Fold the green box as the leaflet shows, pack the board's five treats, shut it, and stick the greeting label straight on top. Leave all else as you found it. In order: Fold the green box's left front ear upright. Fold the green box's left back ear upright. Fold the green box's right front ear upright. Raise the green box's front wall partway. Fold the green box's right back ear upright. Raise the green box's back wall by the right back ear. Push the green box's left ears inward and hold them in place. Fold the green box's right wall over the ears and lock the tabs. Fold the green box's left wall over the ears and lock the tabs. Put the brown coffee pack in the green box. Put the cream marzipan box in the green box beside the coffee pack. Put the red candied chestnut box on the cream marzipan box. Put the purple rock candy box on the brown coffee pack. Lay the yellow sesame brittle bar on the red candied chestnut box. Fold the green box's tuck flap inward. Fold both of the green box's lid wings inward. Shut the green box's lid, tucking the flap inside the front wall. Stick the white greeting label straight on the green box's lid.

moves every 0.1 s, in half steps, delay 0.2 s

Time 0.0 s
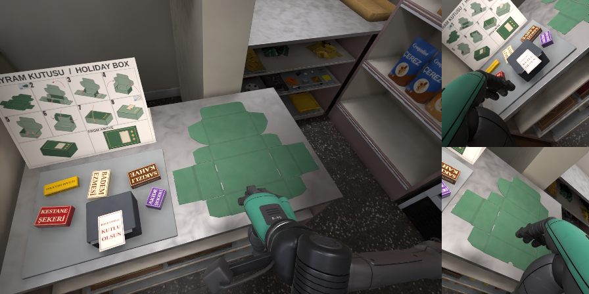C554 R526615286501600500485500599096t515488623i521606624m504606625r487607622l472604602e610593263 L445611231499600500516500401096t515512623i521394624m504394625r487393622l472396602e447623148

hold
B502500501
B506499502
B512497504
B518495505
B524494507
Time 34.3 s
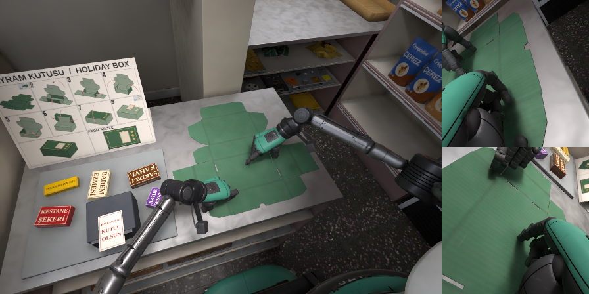C554 R552674363499600500404499471072t515486622i515602625m506543575r490540566l479539560e633615317 L512677321506600503411507454031t516485607i516422608m506456575r490460566l478460560e453621237

L508496507
L503488505t501500500
L501482504
Rt497514503 L504478506
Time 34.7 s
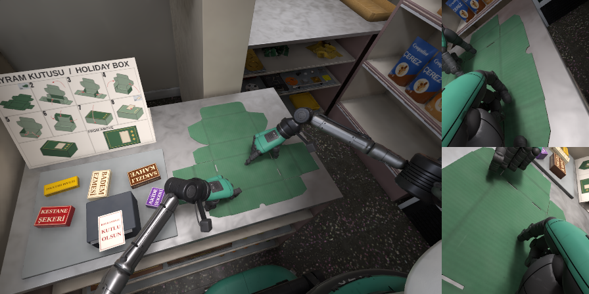C554 R552674363498600500404499471072t515486622i515602625m506543575r490540566l479539560e633615317 L514676322506600503411507454031t515485607i516422608m506456575r490460566l478460560e454621238

L506476506
L510472508
L514468509
Rt497513503 L520466511
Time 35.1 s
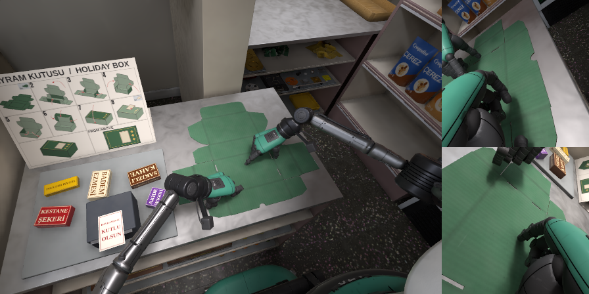C554 R552674363498600500404499471072t515486622i515602625m506543575r490540566l479539560e633615317 L515671322507600503411507454031t516485607i516422608m506456575r490460566l478460560e453621238

L528468511
L537476515
L543492516
L550504521
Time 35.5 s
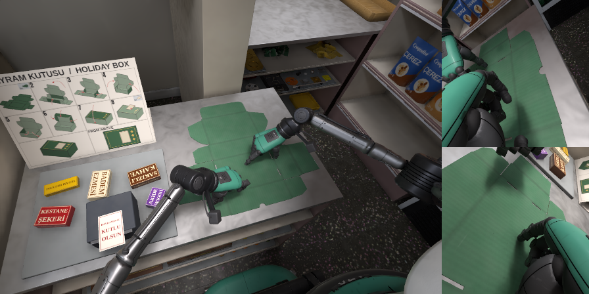C554 R552674363498600500404498471072t515485622i515602625m506543575r490540566l479539560e633615317 L520664324507600503411507454031t516485607i516422608m506456575r490460566l478460560e453620241

Rt496513503 L554512520
L554518520
L551526519
L540532518
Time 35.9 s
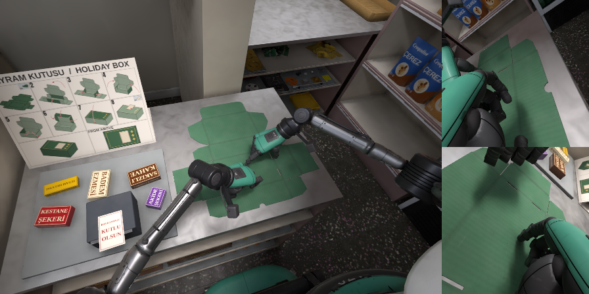C554 R552674363498600500404498471073t515485622i515601625m506543575r490540566l479539560e633615317 L531665327507600503411507454031t516485607i516422608m506456575r490460566l478460560e458623247

L531538515
L521538511
Rt497512503 L516538509
L510528508
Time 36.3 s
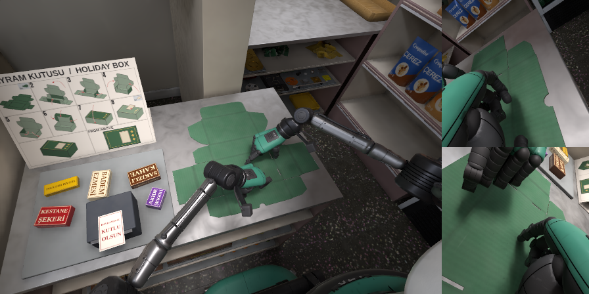C554 R551674363498600500404498471073t515485622i515601625m506543575r490540566l479539560e633615316 L539671330507600503411507454031t516485607i516422608m506456575r490460566l478460560e464627252

hold
L493488502
L478464497
Rt496512503 L460454493
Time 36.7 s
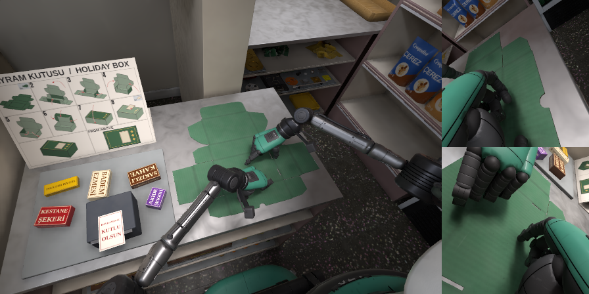C554 R551674363498600500404498471073t515484622i515601625m506543575r490540566l479539560e633615316 L540675330507600503411507454031t516485607i516422608m506456575r490460566l478460560e467629252

L447460489
L434472497
Rt496511502 L425484515
L428496545
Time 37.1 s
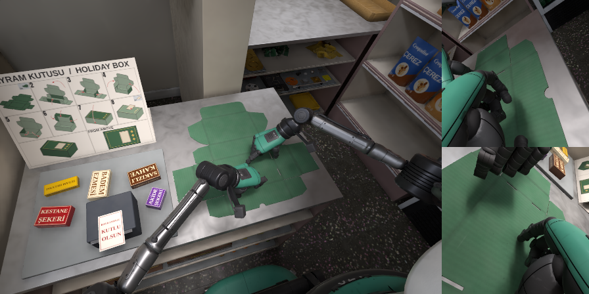C554 R551674363498600500404498471073t515484622i515601625m506543575r490540566l479539560e633615316 L530666328507600504411508454031t516485607i516422608m506456575r490460566l478460560e459624248

L440504573
Rt497510502 L447508590
L446510594
L442514592
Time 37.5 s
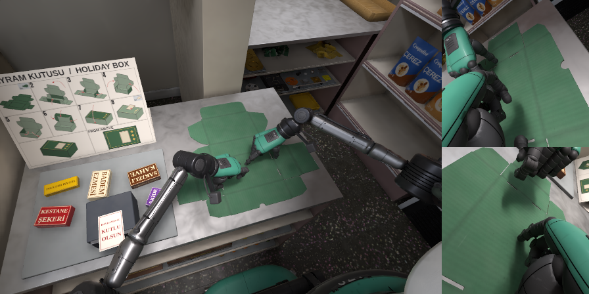C554 R552674363498600500404499471072t515485622i515602625m506543575r490540566l479539560e633615317 L517666339507600503411508454031t516485607i516422608m506456575r490460566l478460560e460622253

Rt496509502 L441516588
L441518588
L440518590501500503500
Rt496509502 L446522579
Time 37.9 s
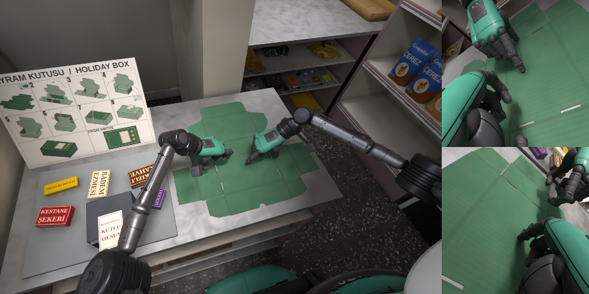C554 R552674363498600500404499471072t515485622i515602625m506543575r490540566l479539560e633615317 L506668354508600502411508455031t516485607i516422608m506456575r490460566l478460560e464620263

L459526560
Rt496509502 L475530536
L490528518
L496522507
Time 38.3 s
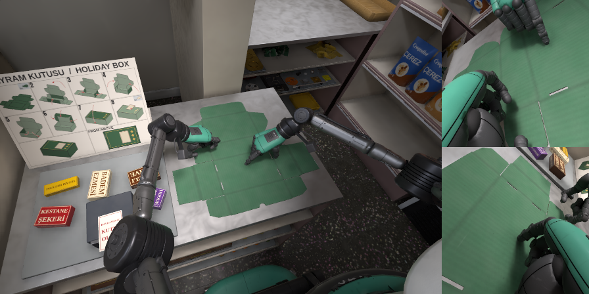C554 R551674363498600500404498471073t515485622i515601625m506543575r490540566l479539560e633615316 L497672368508600502411508455031t516485607i516422608m506456575r490460566l478460560e474614277

Rt496508501
hold
hold
Rt494508501 L501504504
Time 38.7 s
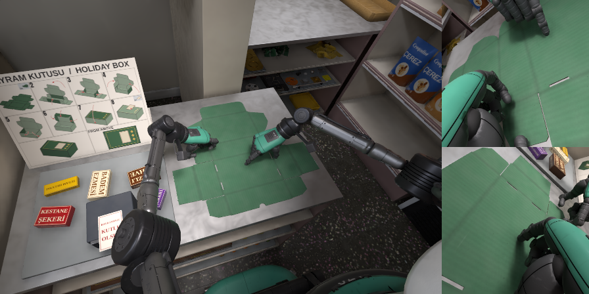C554 R552674363498600500404498471073t515485621i515601625m506543575r490540566l479539560e633615317 L496675369507600503411507455031t516485607i516422608m506456575r490460566l478460560e477613279

hold
Rt495508501
hold
L501492504
L499448504
L499402504e458478486
L499378497
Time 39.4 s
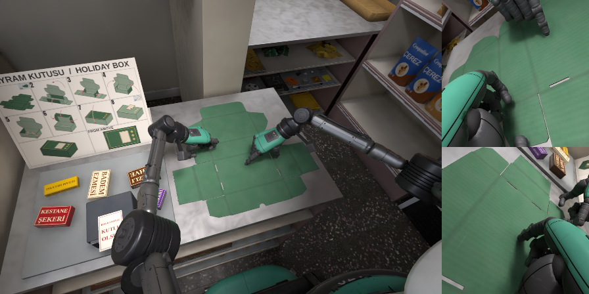C554 R552674363498600500404499471073t515485621i515602625m506543575r490540566l479539560e633615317 L496675369507600503411507455031t516485607i516422608m506456575r490460566l478460560e476613279

L506390481
L517430442
L530472405
L535500383
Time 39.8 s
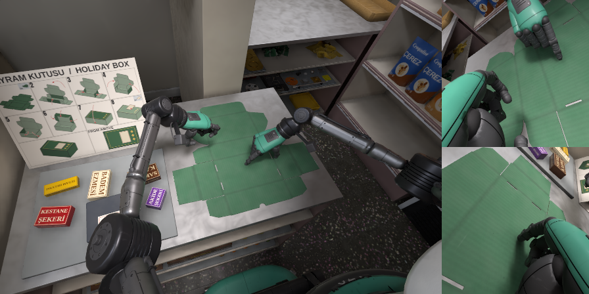C554 R552674363498600500404499471073t515485621i515602625m506543575r490540566l479539560e633615317 L497652367506600504411507454031t516485607i516422608m506456575r490460566l478460560e467609275

L536506381
L537510382e450508403
L537514384
L534532393
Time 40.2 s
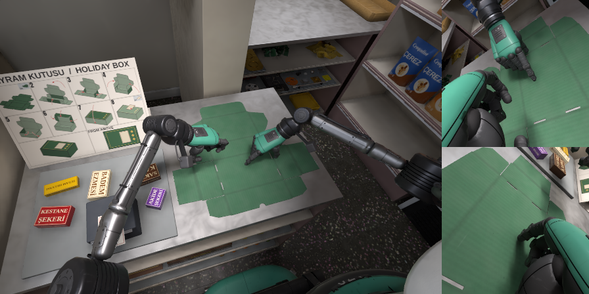C554 R552674363498600500404499471073t515485621i515602625m506543575r490540566l479539560e633615317 L503648345506600504411507454031t516485607i516422608m506456575r490460566l478460560e456614257

L529558415
L516592453497500497500
L507608485
L501592503
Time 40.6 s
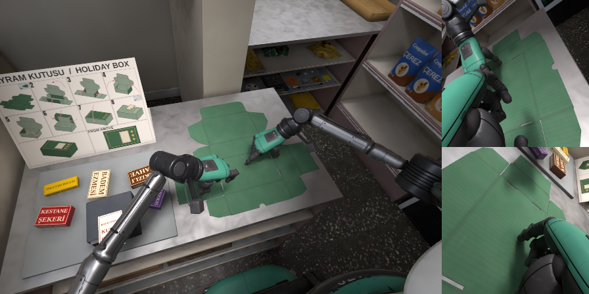C554 R552674363498600500404499471073t514485621i515602625m506543575r490540566l479539560e633615317 L510654323506600504411507454031t516485607i516422608m506456575r490460566l478460560e448614239

L500560506
Rt496508501 L498536506
L499526504
hold
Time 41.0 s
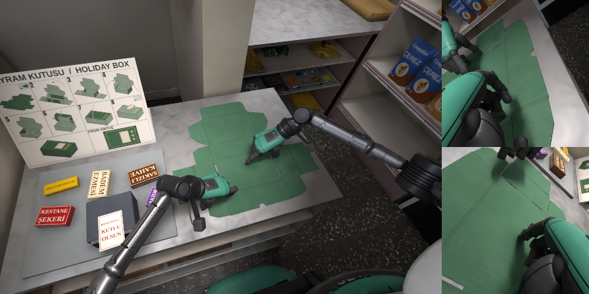C554 R552674363498600500404499471073t515485621i515602625m506543575r490540566l479539560e633615317 L511672321507600503411508454031t516485607i516422608m506456575r490460566l478460560e451619236

L501506504
Rt496508502
hold
Rt496509502
hold
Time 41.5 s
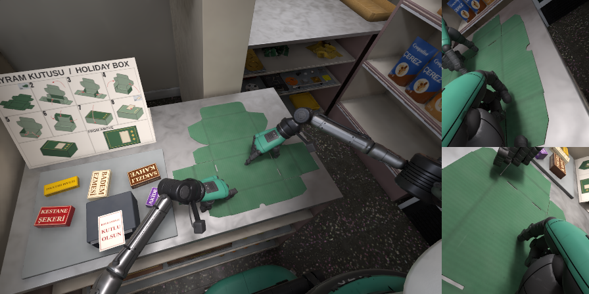C554 R552674363498600500404498471073t515484621i515601625m506543575r490540566l479539560e633615317 L511675321507600503411507454031t516485607i516422608m506456575r490460566l478460560e452620236

L499500504
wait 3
Rt496508501
hold
L499508504
L499510504
L499510504
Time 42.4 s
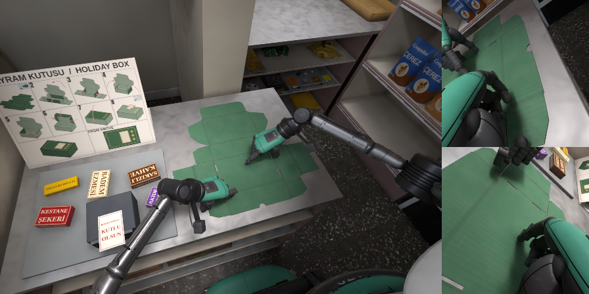C554 R552674363498600500404498471073t515484621i515601625m506543575r490540566l479539560e633615317 L511675321507600503411508454031t516485607i516422608m506456575r490460566l478460560e452620236

L499508504
L499508504
L501508504
L501508504
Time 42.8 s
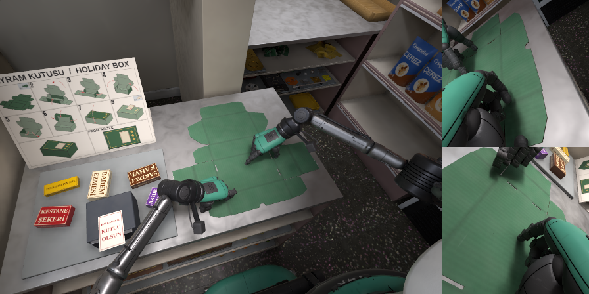C554 R552674363498600500404499471073t515485621i515602625m506543575r490540566l479539560e633615317 L511676321507600503411508454031t516485607i516422608m506456575r490460566l478460560e452620236

L499502504
hold
hold
Rt496508502 L501502504
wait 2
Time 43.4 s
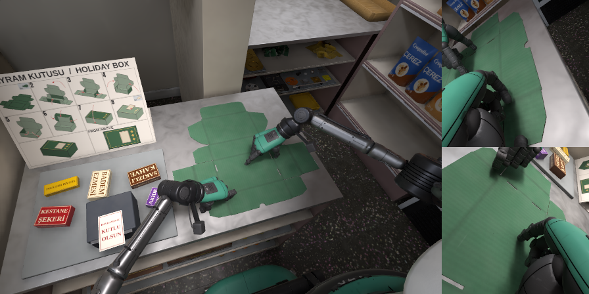C554 R551674363498600500404498471073t515484621i515601625m506543575r490540566l479539560e633615317 L511677321507600503411507454030t516484607i516422608m506456575r490460566l478460560e452621236

Rt496509502
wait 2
L501506504499500502500
L506506506
L516506508
Rt497508501 L518502508
L513496506
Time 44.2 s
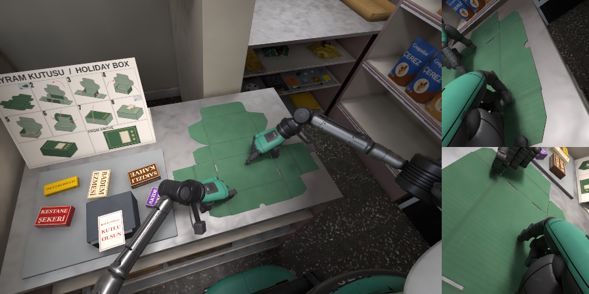C554 R552674363498600500404498471073t515484621i515601625m506543575r490540566l479539560e633615317 L511677321506600503411507454030t516484607i516422608m506456575r490460566l478460560e453621236

L504490506
Rt497509502 L503484505
L503478505
L503474505
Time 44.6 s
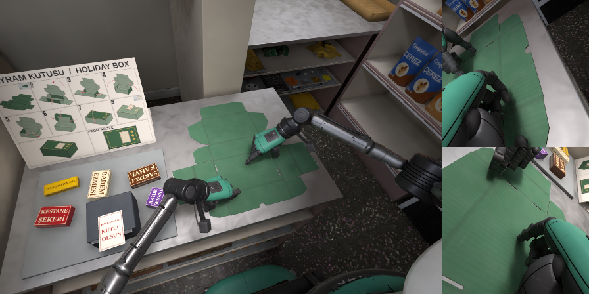C554 R552674363499600500404499471073t515485621i515602625m506543575r490540566l479539560e633615317 L514675322506600503411507454030t516484607i516422608m506456575r490460566l478460560e453621237

L506472506
L512468508
L520466511
Rt497509502 L527468513
